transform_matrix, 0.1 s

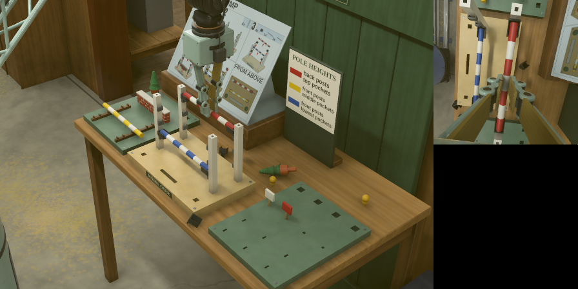R 826 154 992, 0 1 -100, 100 -1 0, 14. Camera -106 -1128 1938, 50 66 -56, 80 -60 -1
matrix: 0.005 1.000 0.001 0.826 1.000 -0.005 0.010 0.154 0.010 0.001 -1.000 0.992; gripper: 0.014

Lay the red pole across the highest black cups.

matrix: 0.006 1.000 0.001 0.825 1.000 -0.006 0.012 0.154 0.013 0.001 -1.000 0.992; gripper: 0.000
